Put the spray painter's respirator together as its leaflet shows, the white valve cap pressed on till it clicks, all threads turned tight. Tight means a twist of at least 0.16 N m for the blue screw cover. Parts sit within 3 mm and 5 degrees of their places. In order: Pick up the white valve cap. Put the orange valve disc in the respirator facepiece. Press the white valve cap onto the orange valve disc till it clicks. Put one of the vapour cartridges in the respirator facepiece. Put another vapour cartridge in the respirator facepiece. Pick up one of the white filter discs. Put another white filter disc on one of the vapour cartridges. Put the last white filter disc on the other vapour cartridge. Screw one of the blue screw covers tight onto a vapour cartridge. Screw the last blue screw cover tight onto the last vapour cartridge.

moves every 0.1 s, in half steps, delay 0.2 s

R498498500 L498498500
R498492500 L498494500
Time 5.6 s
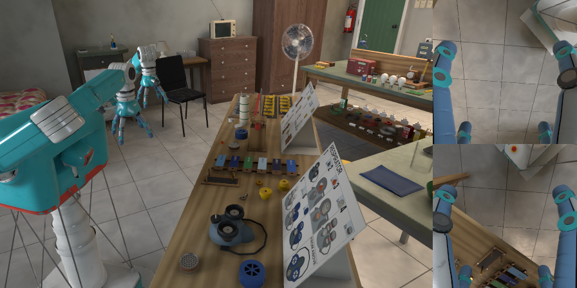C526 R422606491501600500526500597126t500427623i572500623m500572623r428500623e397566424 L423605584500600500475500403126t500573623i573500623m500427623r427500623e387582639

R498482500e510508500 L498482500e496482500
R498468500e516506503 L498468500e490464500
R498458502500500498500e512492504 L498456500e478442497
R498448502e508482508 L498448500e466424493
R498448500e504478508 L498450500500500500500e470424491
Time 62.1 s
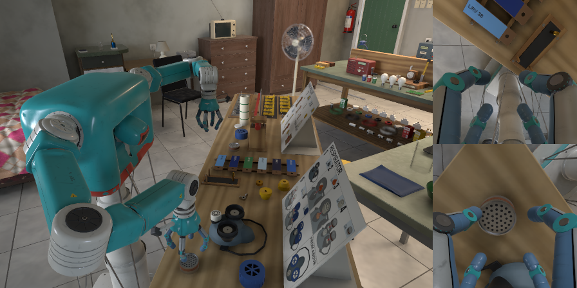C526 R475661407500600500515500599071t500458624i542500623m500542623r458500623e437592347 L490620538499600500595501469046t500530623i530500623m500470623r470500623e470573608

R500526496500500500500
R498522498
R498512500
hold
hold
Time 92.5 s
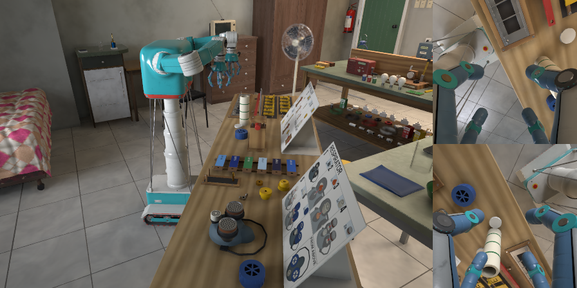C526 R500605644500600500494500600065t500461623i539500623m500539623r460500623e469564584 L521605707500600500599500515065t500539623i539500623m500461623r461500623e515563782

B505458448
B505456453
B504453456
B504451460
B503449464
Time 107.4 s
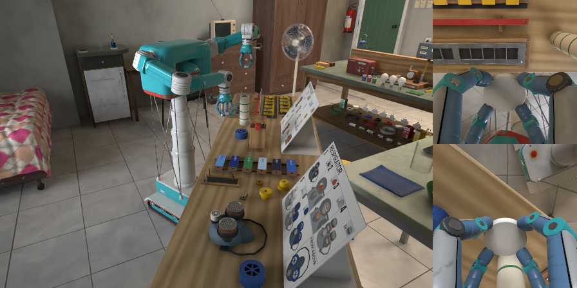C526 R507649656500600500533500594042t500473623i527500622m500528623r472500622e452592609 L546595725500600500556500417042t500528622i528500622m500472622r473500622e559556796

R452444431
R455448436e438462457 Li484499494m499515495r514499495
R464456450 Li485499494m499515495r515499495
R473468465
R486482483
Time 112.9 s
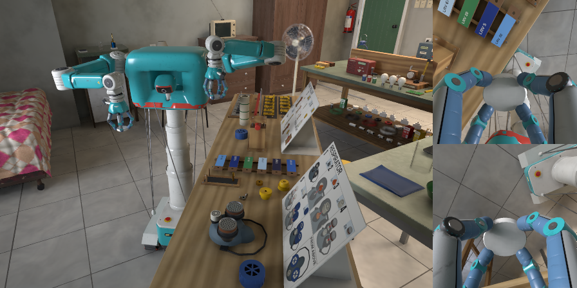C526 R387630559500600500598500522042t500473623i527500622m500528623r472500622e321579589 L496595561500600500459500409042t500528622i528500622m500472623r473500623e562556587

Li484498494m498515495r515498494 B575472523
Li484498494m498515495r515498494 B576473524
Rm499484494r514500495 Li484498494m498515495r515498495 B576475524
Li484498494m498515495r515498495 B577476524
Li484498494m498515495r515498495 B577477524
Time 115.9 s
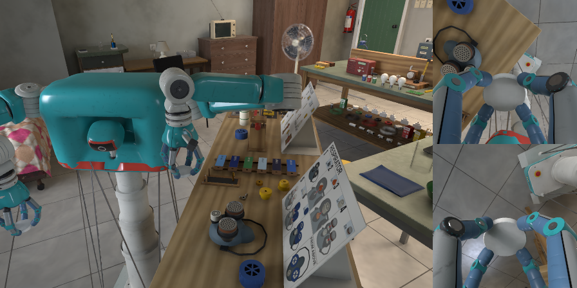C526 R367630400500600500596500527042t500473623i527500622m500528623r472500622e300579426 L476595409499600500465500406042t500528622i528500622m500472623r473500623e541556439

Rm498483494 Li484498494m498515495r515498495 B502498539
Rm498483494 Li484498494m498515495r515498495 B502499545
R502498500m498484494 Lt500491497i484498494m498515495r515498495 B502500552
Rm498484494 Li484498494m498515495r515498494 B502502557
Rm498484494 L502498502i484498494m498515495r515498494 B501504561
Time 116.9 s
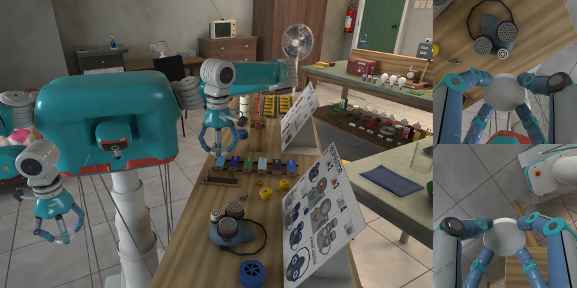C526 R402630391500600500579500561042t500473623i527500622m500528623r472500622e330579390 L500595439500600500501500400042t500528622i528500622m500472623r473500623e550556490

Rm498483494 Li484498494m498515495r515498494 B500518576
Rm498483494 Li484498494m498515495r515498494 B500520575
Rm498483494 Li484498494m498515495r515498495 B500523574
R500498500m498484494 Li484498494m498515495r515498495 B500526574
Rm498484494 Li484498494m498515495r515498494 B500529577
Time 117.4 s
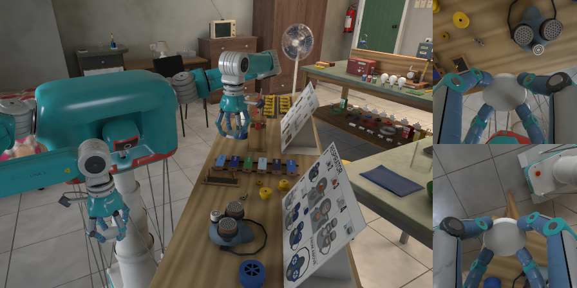C526 R433630392500600500557500582042t500473623i527500622m500528623r472500622e364579370 L512595468500600500533500406042t500528622i528500622m500472623r473500623e543556532

R501496501m498484494 Li484498494m498515495r515498494 B501532577
Rm498483494 Li484498494m498515495r515498494 B502534578
Rm498483494 Li484498494m498515494r515498494 B504536577
Rm498483494 L500498503i484498493m498515494r515498494 B506539567
Rm498484494 Li484498493m498515494r515498494 B506541551
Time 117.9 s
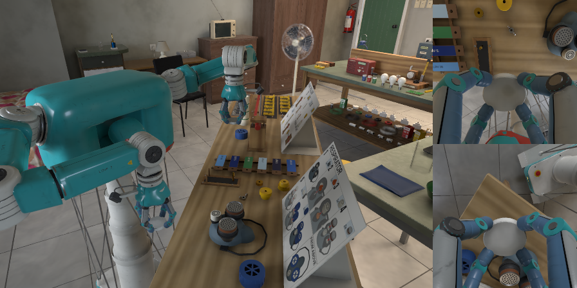C526 R460630402500600500531500595042t500473623i527500622m500528623r472500622e401579361 L513595497500600500559500419042t500528622i528500622m500472623r473500623e524556568

Rm498484494r514500496 Li484498494m498515495r515498494 B506543542
Rm498484494 L499496498i484498494m498515495r515498494 B505545538
Rm498483494 Li484498494m498515495r515498494 B505547533
Rm498484494 Li484498494m498515495r515498494 B504549528
R497498499m498484494 Li485498494m498515494r515498494 B503550520
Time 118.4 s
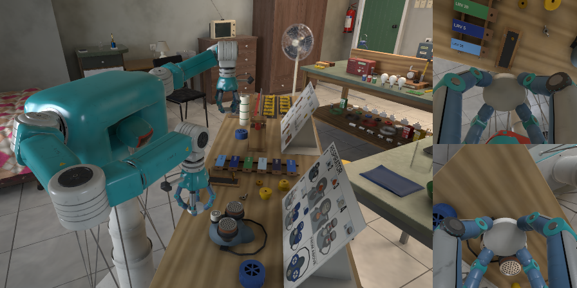C526 R483630417500600500504500600042t500473623i527500622m500528623r472500623e438579362 L508595523500600499579500438042t500528622i528500622m500472623r473500623e500556594

Ri486500495m498484494r513500495 L497498497502502499500i485498494m498515494r515498494 B502552515
Rm498484494 Li485498494m498515494r515498494 B502553517
Rm498485494 L497496503500500500500i484498494m498515495r515498494 B502554515
Rm498484494 Li484498494m498515495r515498494 B502555502
Rm498484494 L502498498i484498494m498515495r515498494
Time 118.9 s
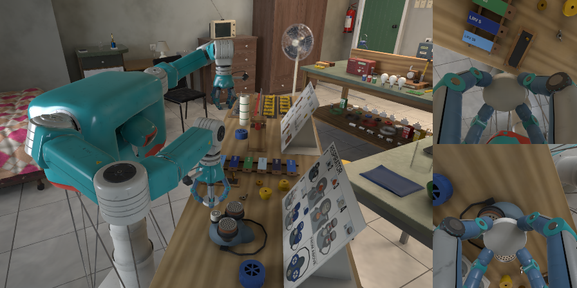C526 R492630424500600500492500600042t500473623i527500622m500528623r472500623e455579365 L505595533500600500585500447042t500528622i528500622m500472622r473500623e487556603

Rm498484494 Li484498494m498515495r515498494
Rm498484494 Li484498494m498515495r515498494
Rm498484494 Li484498494m498515494r515498494
Rm498484494 Li485498494m498515494r515498494
Rm498484494 Li485498494m498515494r515498494
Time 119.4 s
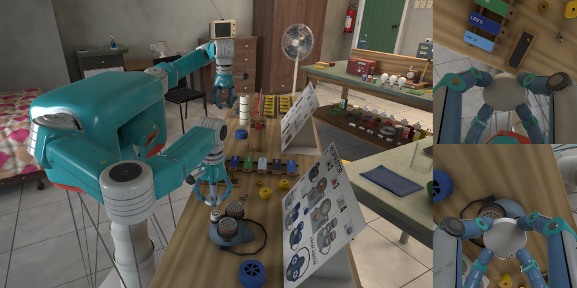C526 R494630425500600500491500600042t500473623i527500622m500528623r472500623e455579364 L506595534500600500585500448042t500528622i528500622m500472623r473500623e488556603

Rm498484494 Li485498494m498515495r515498494
Rm498484494 Li484498494m498515495r515498494
Rm498484494 Li484498494m498515495r515498494
Rm498484494 Li485498494m498515495r515498494
Rm498484494 Li485498494m498515495r515498494 B500500500
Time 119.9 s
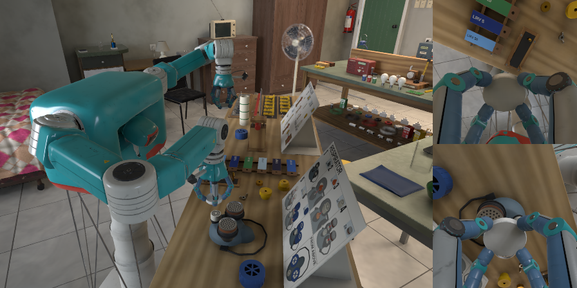C526 R494630426500600500490500599042t500473623i527500622m500528623r472500623e457579365 L505595535500600500586500449042t500528622i528500622m500472623r473500622e487556604

R509512502m498484494 Li485498494m498515495r515498494
R519530504m498484494 Li485498494m498515494r515498494
R531544501m498484494 Li485498494m498515494r515498494
R538552504m498484494 Li485498495m498515495r515498495
R533550503m498484494 Li485498494m498515495r515498494
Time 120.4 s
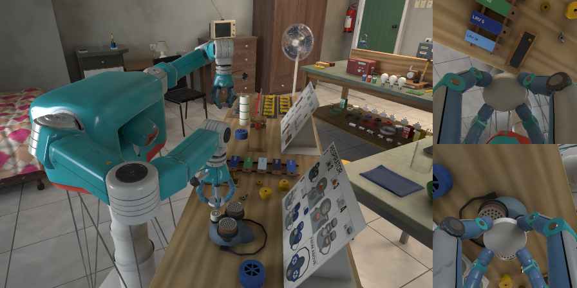C526 R497634426500600500490500600042t500473623i527500622m500528623r472500623e458581366 L505595535500600500586500449042t500528622i528500622m500472623r473500622e487556604

R525540502m498484494r514500495 Li485498494m498515495r515498494
R513522501502500498500m498484494 Li485498494m498515495r515498494
Rm497484494 Li485498495m498515495r515498495
Rm497484494 Li485498495m498515495r515498495
Rm497484494 Li485498494m498515494r515498494
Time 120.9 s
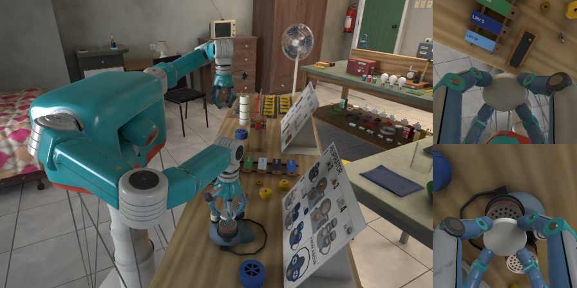C526 R505646427500600500490500599042t500473623i527500622m500528623r472500623e460588370 L505595535500600500586500449042t500528622i528500622m500472623r473500622e487556604

R500498500m497484494 Li484498494m498515494r515498494
R498506500m497484494 Li485498494m498515495r515498494
R496518499m497484494 Li485498494m498515495r515498494
R498522498m497484494 Li485498494m498515495r515498494
R498522500m497484494 Li485498495m498515495r515498495
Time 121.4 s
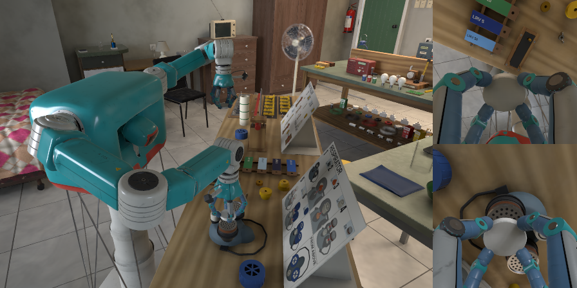C526 R505646427500600500490500599042t500473623i527500622m500528623r472500623e460588370 L505595535500600500586500449042t500528622i528500622m500472622r473500622e487556604

R498520500m497484494 Li485498495m498515495r515498495
R498516500m497484494 Li485498494m498515494r515498494
Rm497484494 Li485498494m498515494r515498494
R498500500m497484494 Li485498494m498515494r515498494
Rm497484494 Li485498494m498515495r515498494
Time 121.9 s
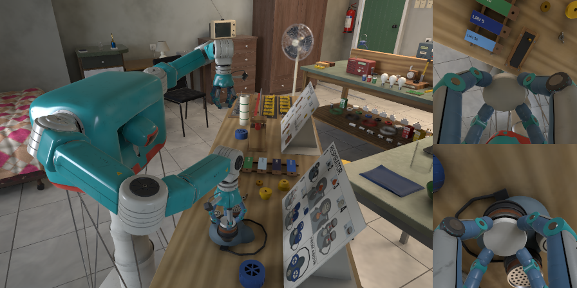C526 R504653427500600500490500599042t500473623i527500622m500528623r472500623e459592371 L505595535500600500586500449042t500528622i528500622m500472623r473500623e487556604

Rm497484494 Li485498494m498515495r515498494
Rt500509496i488500495m498486495r512500496 Li485498495m498515495r515498494
Rt500504499i495500499m499494499r505500499 Li485498495m498515495r515498494
Rt500499500i501500500m500501500r499500500 Li485498495m498515495r515498494
Rt500498500i502500500m500502500r498500500 Li485498495m498515495r515498495
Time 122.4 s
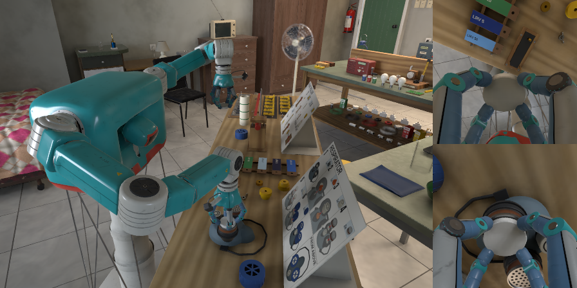C526 R504653427500600500490500599042t500473623i527500622m500528623r472500622e459592371 L505595535500600500586500449042t500528622i528500622m500472623r473500622e487556604

Rt500497500i503500500m500503500r497500500 Li484498495m498515495r515498495
Rt500496500i503500500m500504500r496500500 Li484498494m498515495r515498494
Rt500494500i506500500m500505500r492500501 Li485498494m498515495r515498494
R500498500t500495500 Li485498494m498515495r515498494
Rr496500500 Li485498494m498515495r515498494
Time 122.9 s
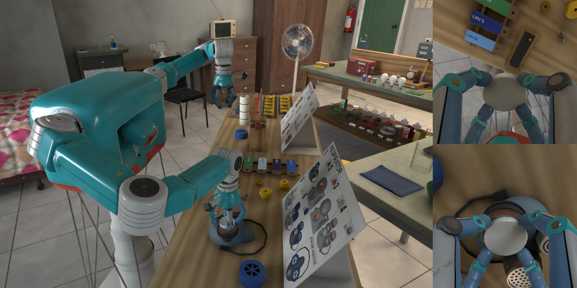C526 R504653427500600500490500599048t500470623i531500623m500531623r471500622e459592371 L505595535500600500586500449042t500528622i528500622m500472623r473500623e487556604

Rr499500500 Li485498494m498515495r515498494
Rm500501500 Li485498494m498515494r515498494
Li485498494m498515494r515498494
Li485498495m498515495r515498495
Li485498494m498515495r515498494
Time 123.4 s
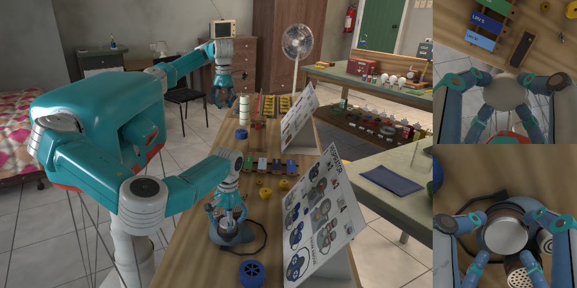C526 R504653427500600500490500599058t500464623i536500623m500536623r464500623e459592371 L505595535500600500586500449042t500528622i528500622m500472623r473500622e487556604

Li485498494m498515495r515498494
R498496500 Li485498494m498515495r515498494
R498476500 L498506484500502500500i485498495m498515495r515498495
R500452498 L500518463i485498495m498515495r515498495
R500428498 L504530444500504500500i485498495m498515495r515498494
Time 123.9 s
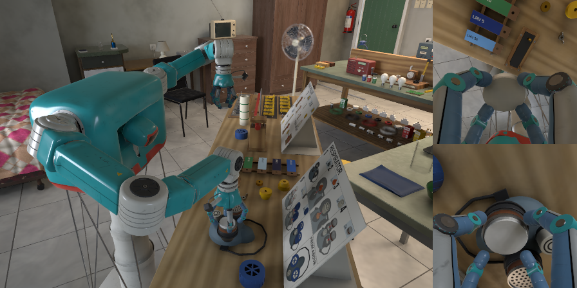C526 R504653427500600500490500599059t500464623i536500623m500536623r464500623e459592371 L505595535500600500586500449042t500528622i528500622m500472623r473500622e487556604

R498410500 L504538427500508500500i485498494m498515495r515498494
R495400497 L504542417500508498500i485498494m498515495r515498494
R492400492 L505544413498508498500i485498494m498515495r515498494
R476410477498500502500e487448478 L505544413498508500500i485498494m498515494r515498494
R458426458e468456458 L505546413500506500500i485498495m498515495r515498495
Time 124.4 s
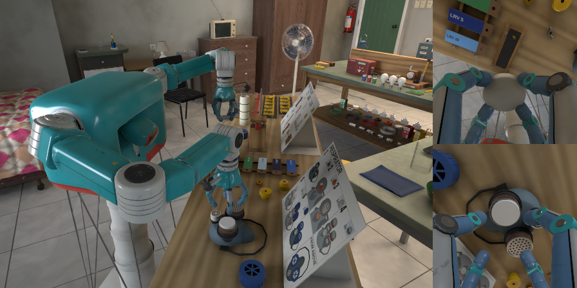C526 R504633426501600500490500599059t500464623i536500623m500536623r464500623e460582369 L506604518500600501583500445042t500528622i528500622m500472623r473500622e500562589

R443454441e450472444 L504546411500506498500i485498495m498515495r515498495
R433478431500500500500 L502544411498508498500i485498495m498515495r515498494
R430492426 L503544413498508500500i485498495m498515495r515498494
R428498426 L505546413500508500500i485498495m498515495r515498494
R428496428 L504546411500508498500i485498494m498515495r515498494
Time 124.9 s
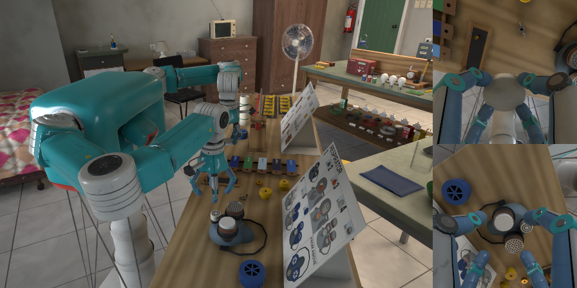C526 R493617414500600500490500600059t500464623i536500623m500536623r464500623e449572357 L508618493500600500579500439042t500528622i528500622m500472623r473500623e511571566

R430496428 L505546413498508498500i485498494m498515495r515498494
R431498430 L505544413498508498500i485498494m498515495r515498494
R433498433 L505544413498508500500i485498495m498515495r515498495
R449506446 L505544413498508500500i485498495m498515495r515498495
R465516465 L504544417500506498500i485498495m498515495r515498495
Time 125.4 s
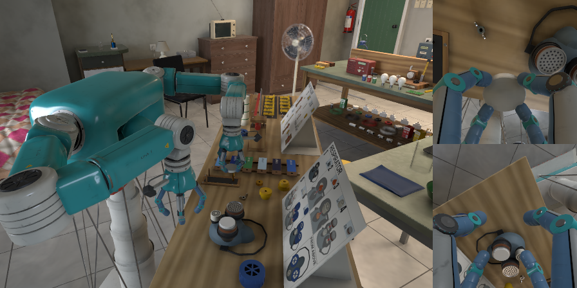C526 R473617393500600500490500600059t500464623i536500623m500536623r464500623e423569341 L510632469500600500574500433042t500528622i528500622m500472623r473500622e512579541

R482514484 L504542437500504498500i485498494m498515494r515498494
L502538463498504498500i485498495m498515495r515498494
L500524484i485498495m498515495r515498494
L499508496i485498494m498515495r515498494
R498498500 Li485498494m498515495r515498494
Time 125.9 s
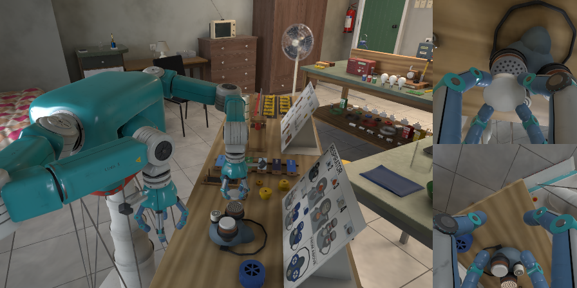C526 R465620385500600500490500599059t500464623i536500623m500536623r464500623e410566338 L512644450500600500570500429042t500528622i528500622m500472623r473500622e507585522

Li485498495m498515495r515498495
Li485498495m498515495r515498495
Li485498495m498515495r515498495
L500500500i485498494m498515494r515498494
L500512500i485498495m498515495r515498494
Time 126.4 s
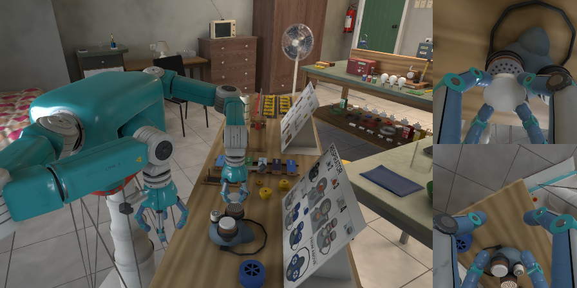C526 R465620385500600500490500599059t500464623i536500623m500536623r464500623e410566338 L512645449500600500570500429042t500528622i528500622m500472623r473500623e507586522

L500522498i485498495m498515495r515498494
L502522498i485498494m498515495r515498494
L502520500i485498494m498515495r515498494
L498518500i485498495m498515495r515498495
L498512500i485498495m498515495r515498495
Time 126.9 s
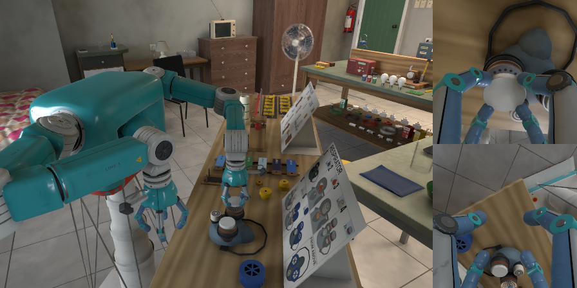C526 R465620385500600500490500599059t500464623i536500623m500536623r464500623e410566338 L512649449500600500570499429042t500528622i528500622m500472623r473500622e506588521

L498504500i485498495m498515495r515498495
Li485498495m498515495r515498494
Li485498495m498515495r515498494
Li485498495m498515495r515498494
L500498500500500502500t500494498i491499497m499509497r509499497
Lt500499500i498500500m500502500r502500500
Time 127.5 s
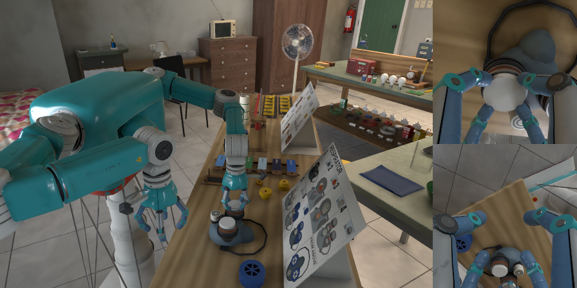C526 R465620385500600500490500599059t500464623i536500623m500536623r464500623e410566338 L512653449500600500570500429042t500528622i528500622m500472623r473500622e506590521

Lt500501500i501500500m500499500r499500500
Lt500503500i503500500m500498500r498500500
Lt500503500i503500500m500497500r497500500
Lt500505500i505500500m500494500r494500500
Lt500505500m500493500r494500500
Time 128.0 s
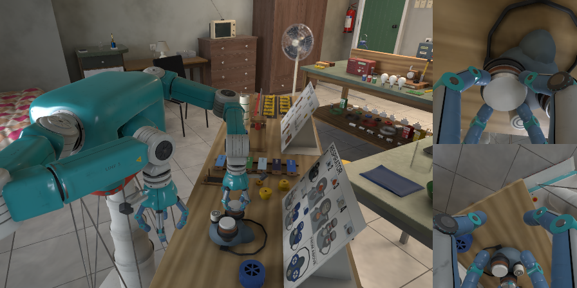C526 R465620385500600500490500599059t500464623i536500623m500536623r464500623e410566338 L513653449499600500570500429046t500530623i530500622m500470623r471500623e506590521

L498498500m500495500
Li502500500m500498500
hold
hold
hold
